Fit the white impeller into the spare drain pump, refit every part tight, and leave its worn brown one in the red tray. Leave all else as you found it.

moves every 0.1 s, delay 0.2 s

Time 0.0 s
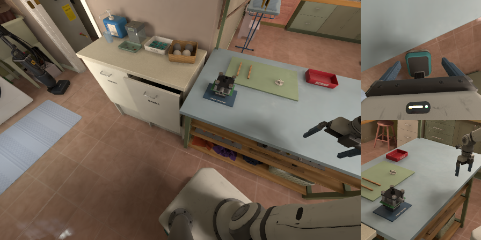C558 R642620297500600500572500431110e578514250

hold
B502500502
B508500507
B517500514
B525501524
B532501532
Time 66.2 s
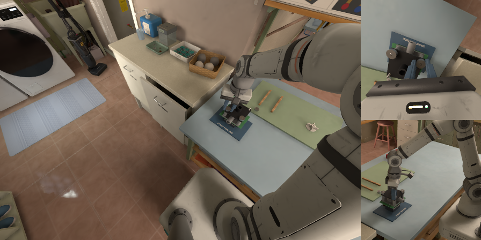C558 R560625345500600500405500531024e555516267

R500501499500547500500
R500501499500558500500
R500501499500561500500
R500500500500561500500
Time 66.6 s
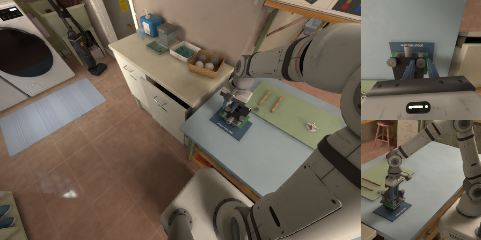C558 R560624345500600500428500569031e555516267

R500500500500561500500
R500500500500561500500
R500500500500561500500
R500500500500561500500
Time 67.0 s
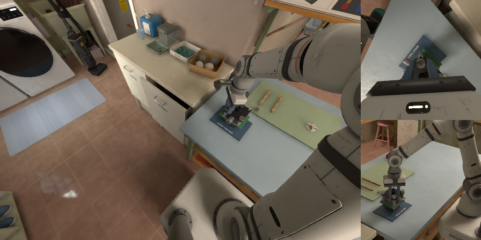C558 R560624345500600500508500600031e555516267

R500500500500561500500
R500499500499561500500
R500499500500561500500
R500500500500561500500
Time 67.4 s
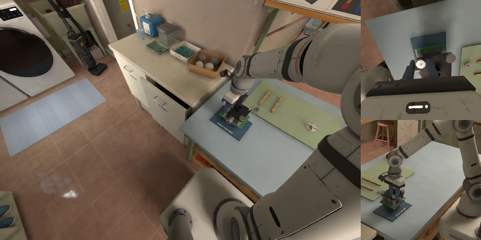C558 R560625345500600500582500557031e555516267

R500500499500561500500
R500500500500561500500
R500500500500561500500
R500500500500561500500
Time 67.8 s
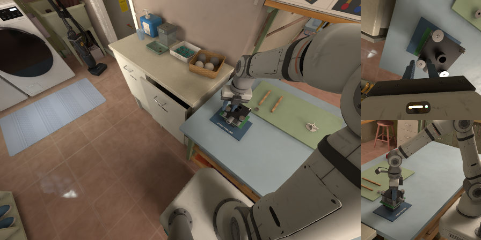C558 R560624345500600500596500472031e555516267

R500500500500561500500
R500500500500561500500
R500499500500561500500
R500499500500561500500
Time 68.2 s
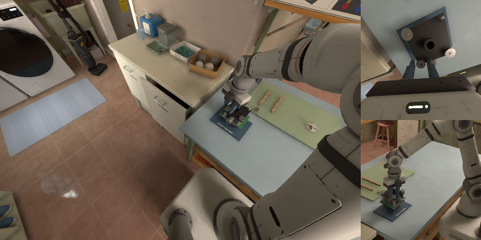C558 R560625345500600500539500408031e555516267

R500500500500561500500
R500500500500561500500
R500500500500561500500
R500500499500561500500
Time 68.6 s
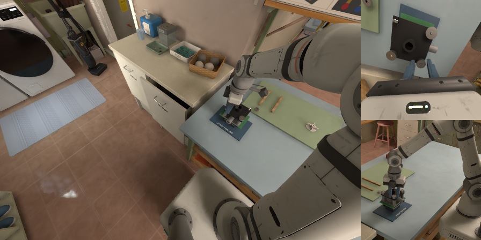C558 R560624345500600500463500407031e555516267

R500500499500557500489
R500499500500536499500
hold
R500500500500502500500
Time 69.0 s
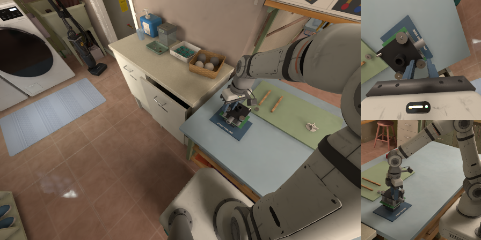C558 R560625345500600500403500475031e555516267

R500500500500496500500
R500500500500475500500
R500500500500453501500
R500500500500442500500
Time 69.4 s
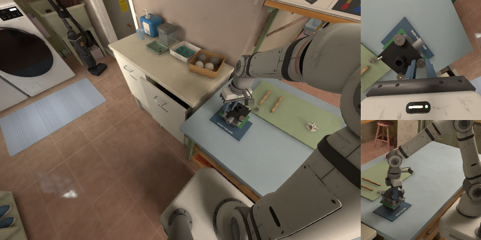C558 R560624345501600500403501474023e555516267

R500500500500439500500
R500500500499439500500
R500500500500439500500
R500500500500439501500
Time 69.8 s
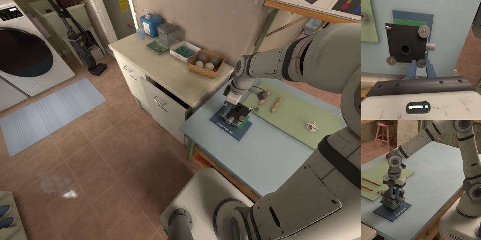C558 R560624345500600500455500411023e555516267

R500500500499439500500
R500500500500439500500
R500500500500439500500
R500500500500439500500
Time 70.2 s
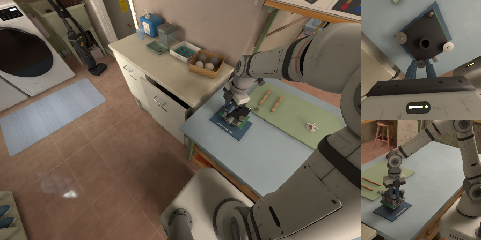C558 R560624345500600500540500409023e555516267

R500500500500439500500
R500500500500439500500
R500500500500439500500
R500500500500440500500
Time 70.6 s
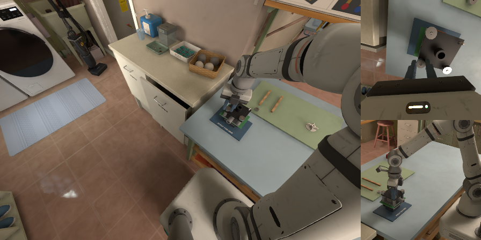C558 R560624345500600500596500473023e555516267

R500499500500440500500
R500499500500439500500
R500499500500439500500
R500499500500439500500
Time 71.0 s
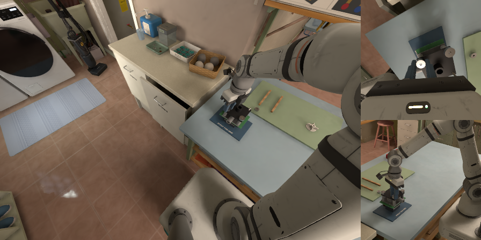C558 R560624345500600500582500557023e555516267

R500499500500439500500
R500498500500439500500
R500498500500439500500
R500498500500439500500
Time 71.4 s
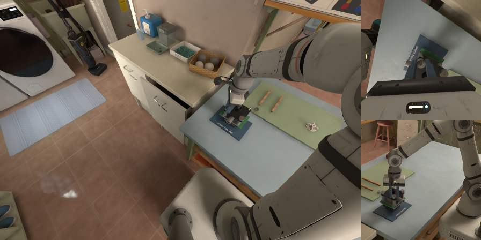C558 R560624345500600500507500600023e555516267

R500498500500439500500
R500498500500439500500
R500498500500443500500
R500498500500464500500
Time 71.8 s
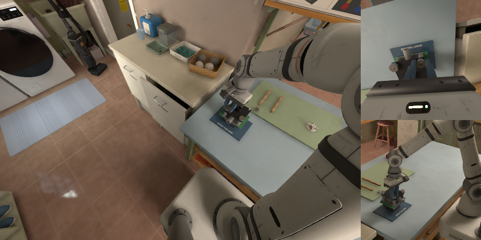C558 R560624345500600500435500576023e555516267

R500498500500486500500
hold
hold
R500499500500500500510
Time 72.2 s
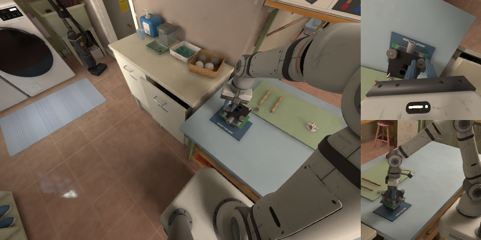C558 R560624345500600500405500532023e555516267

R500500500500503500507
R500500500500524500500
R500501499500547500500
R500501499500559500500
R500500500499561500500
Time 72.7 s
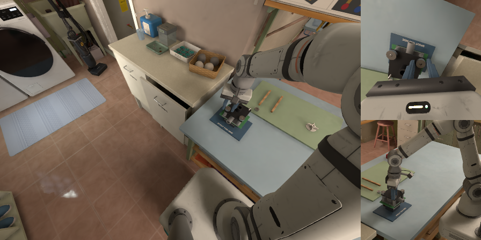C558 R560624345500600500407500536031e555516267

R500499500499561500500
R500500500500561500500
R500500499500561499500
R500500500500561499500
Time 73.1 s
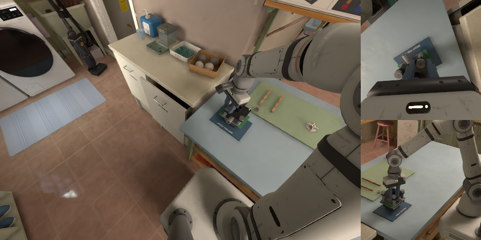C558 R560624345500600500475500597030e555516267

R500500500500561500500
R500500500500561500500
R500500500500561500500
R500500500500561500500
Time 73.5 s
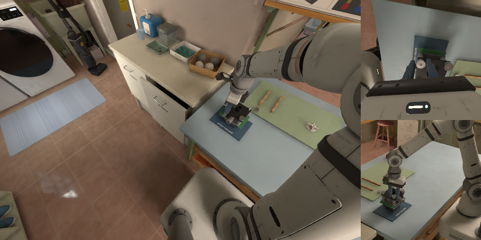C558 R560624345500600500550500586030e555516267

R500500500500561500500
R500499500500561500500
R500499500500561500500
R500500500500561500500
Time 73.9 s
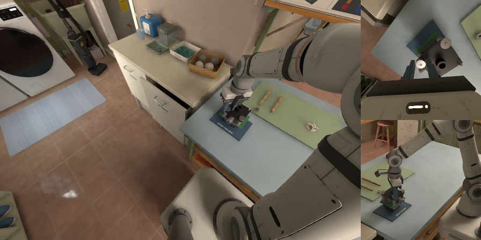C558 R560624345500600500600500504030e555516267

R500500500500561500500
R500500500500561500500
R500500500500561500500
R500500499500561500500
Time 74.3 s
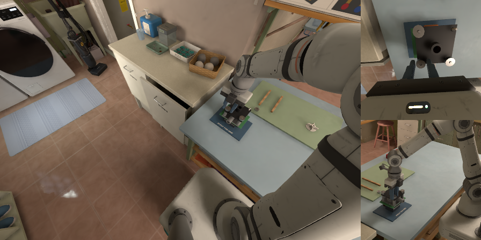C558 R560624345500600500567500425030e555516267

R500500500500561500500
R500499500500561500500
R500500500500561500500
R500500500500561500500
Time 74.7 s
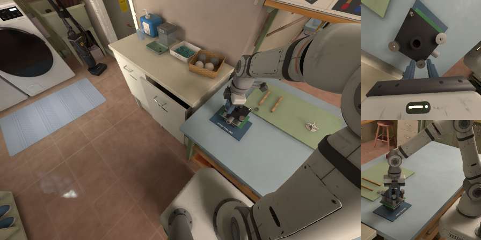C558 R560624345500600500484500401030e555516267

R500500500500561499500
R500499500500557499489
R500500500500536500500
R500500500
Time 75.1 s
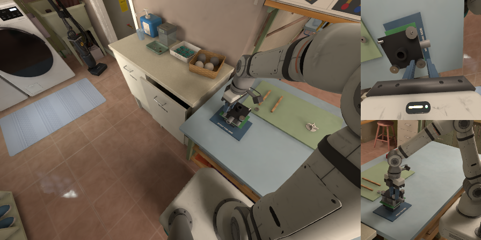C558 R560624345500600500420500441030e555516267

hold
R500500500500496500500
R500500500500475500500
R500500500500453500500
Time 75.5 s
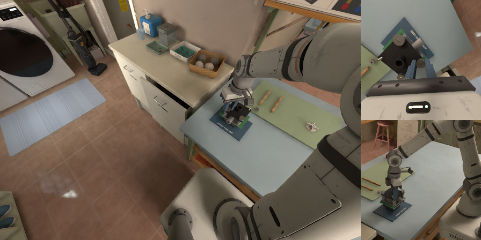C558 R560624345500600500402500479023e555516267

R500500500500441500500
R500500500500439500500
R500500500500439500500
R500500500500440500500
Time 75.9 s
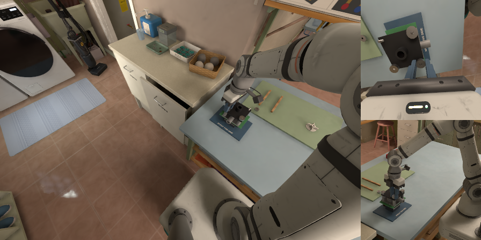C558 R560624345500600500428500430023e555516267

R500500500500439500500
R500500500500439500500
R500500500499439500500
R500500500499439500500
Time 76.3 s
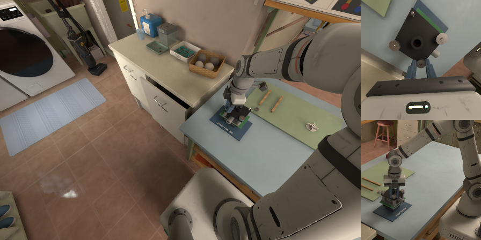C558 R560624345500600500508500400023e555516267

R500500500500439501500
R500500500500439501500
R500500500500439500500
R500499500500439500500
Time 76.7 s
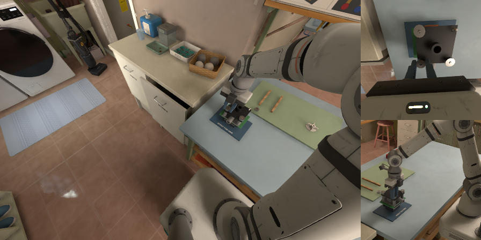C558 R560624345500600500582500443023e555516267

R500499500500440500500
R500499500500440500500
R500499500500439500500
R500499500500439500500
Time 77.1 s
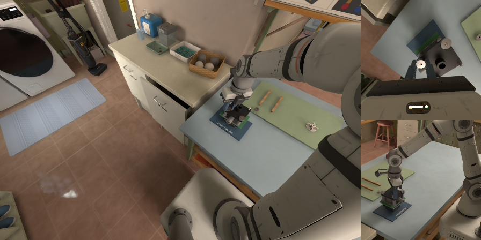C558 R560624345500600500599500517023e555516267

R500498500500439500500
R500498500500439500500
R500498500500439501500
R500498500500439501500
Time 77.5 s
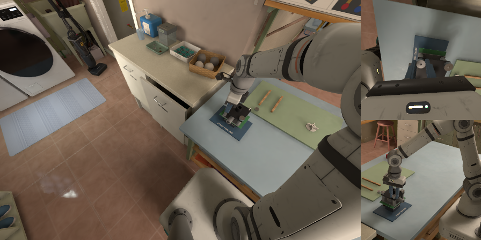C558 R560624345500600500540500592023e555516267

R500498500500439500500
R500498500500439500500
R500497500500439500500
R500497500500443500500
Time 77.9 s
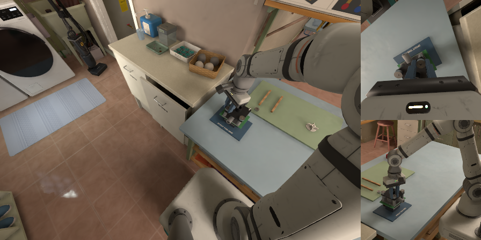C558 R560624345500600500454500589023e555516267

R500497500500464500500
R500497500500486500500
hold
hold
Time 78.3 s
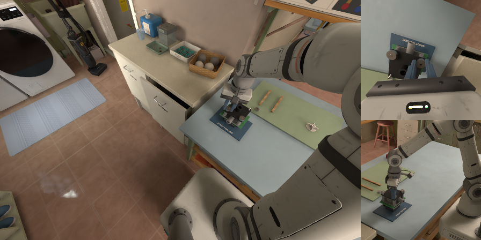C558 R560624345500600500406500534023e555516267

R500498500500500500510
R500500500500503500508
R500500499500521500500
R500501499500542500500
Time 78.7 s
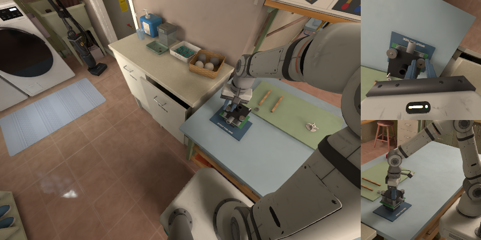C558 R560624345500600500405500531024e555516267

R500500499500552500500
R500500500500554500500
R500500500499554500500
R500500500499554500500
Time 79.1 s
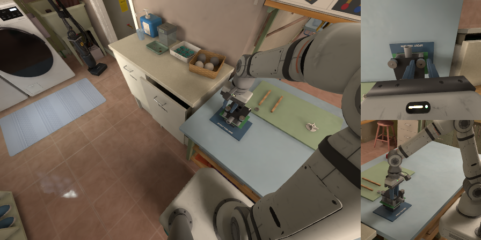C558 R560624345500600500431500573031e555516267

R500500500500554500500
R500500500500554499500
R500500499500554499500
R500500500500554500500
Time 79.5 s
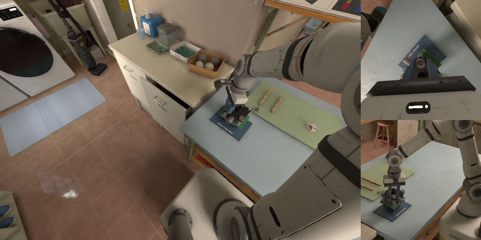C558 R560624345500600500503500600031e555516267

R500500500500554500500
R500500500500554500500
R500500500500554500500
R500499500500554500500
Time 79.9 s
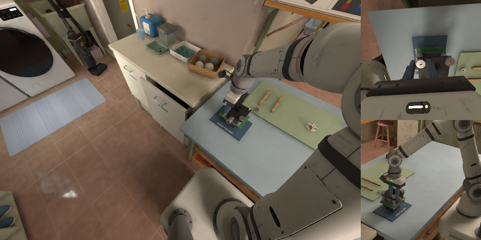C558 R560624345500600500573500568031e555516267

R500499500500554500500
R500500500500551500489
R500500499500532500500
hold
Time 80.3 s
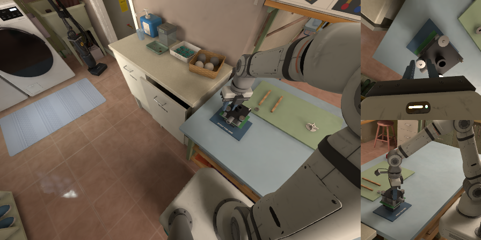C558 R560624345500600500600500497031e555516267

hold
R500500500500496500500
R500500500500475500500
R500499500500452500500
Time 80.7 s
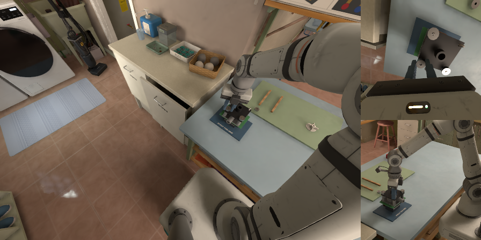C558 R560624345500600500595500469023e555516267

R500499500500441500500
R500499500500439500500
R500499500500438500500
R500499500500438500500
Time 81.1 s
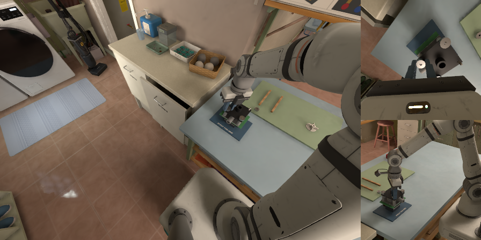C558 R560624345500600500597500525022e555516267

R500499500500439500500
R500499500500439500500
R500499500500438500500
R500499499500438500500
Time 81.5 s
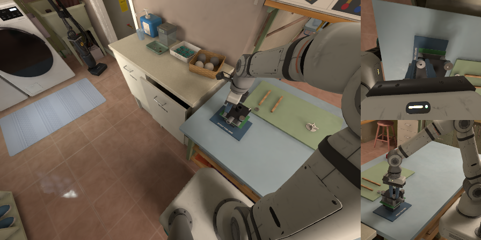C558 R560624345500600500551500586022e555516267

R500499499500438500500
R500499500500439500500
R500499500500439500500
R500500500500443500500
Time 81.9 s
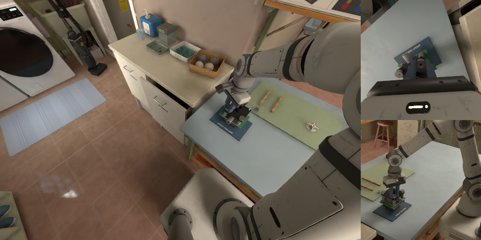C558 R560623345500600500454500589022e555516267

R500500500500463500500
hold
hold
R500499500500500500500
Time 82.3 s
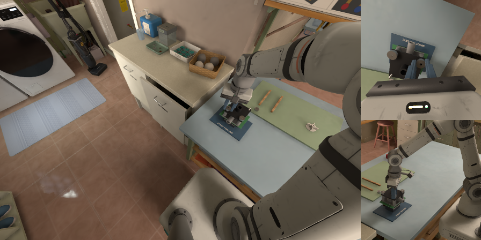C558 R560623345500600500406500534022e555516267

hold
hold
R500493499
R501486500
R504482502
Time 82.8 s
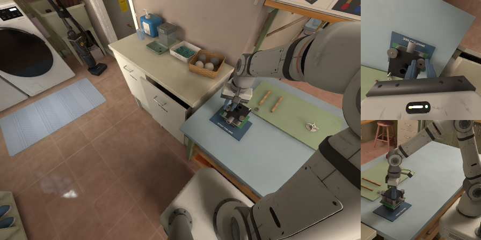C558 R560623345500600500405500532022e555516267

R509483506499502500500
R517487511500512500500
R524492516500524500500
R528497518500536500500
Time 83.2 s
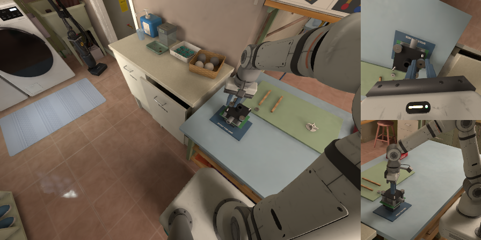C558 R563616347500600500406500535022e556515265

R529500519500544500500
R529503518500548500500
R529504517500549500500
R529507518500550500500
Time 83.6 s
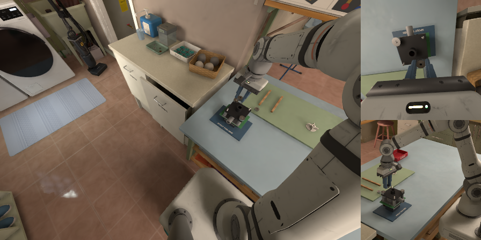C558 R573615353500600500431500573022e559517270

R528509518500550499500
R527511517500549499500
R526513517500549499500
R526516516500549500500
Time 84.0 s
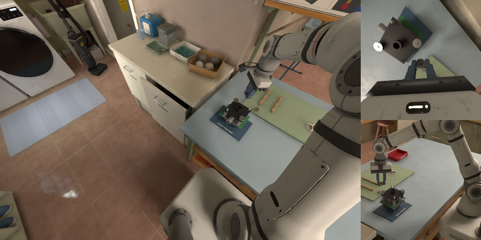C558 R585618361500600500497500600022e565522279

R525519515500549500500
R522521514500549499500
R520523513500549499500
R518526511500549500500
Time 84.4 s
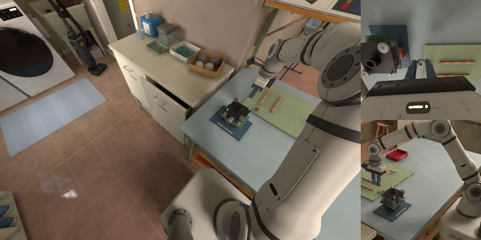C558 R597625368500600500570501571022e571528287

R516528509501548500500
R512529507501541499500
R508529505500532499500
R505529503500518500500
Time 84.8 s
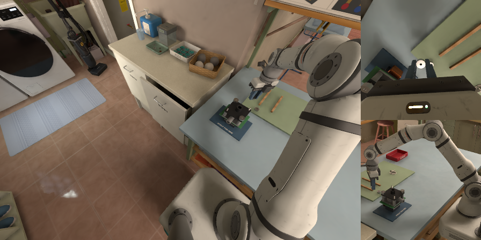C558 R605637373500600500600500510022e576535295

R502527502500507500500
R500520500
R499512500
R500505499
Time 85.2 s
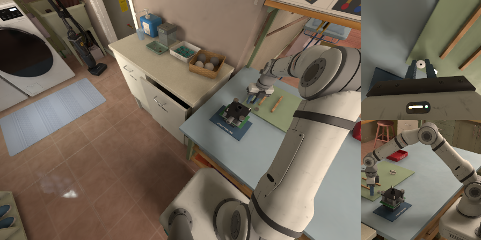C558 R607649374500600500599500487022e579540300

hold
hold
R500501500
R500500500500500500510
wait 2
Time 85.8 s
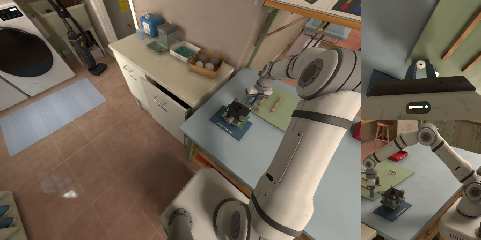C558 R607650374500600500599500487022e579541301

hold
R500497500
R500488500
R499478499500501500500
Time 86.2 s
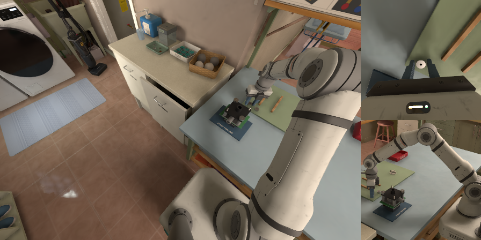C558 R607650374500600500599500487032e579541301

R496469498500511500500
R492466497500523500500
R488466494500535500500
R484468492500542500500
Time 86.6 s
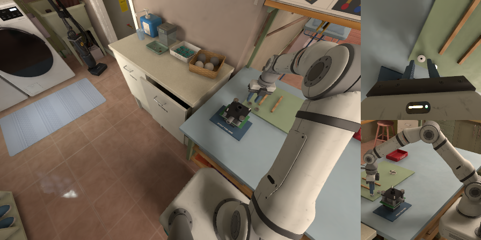C558 R606640374500600500597500476032e578538298

R480470491500546500500
R477473490499547500500
R474476488499547500500
R473479487500547500500
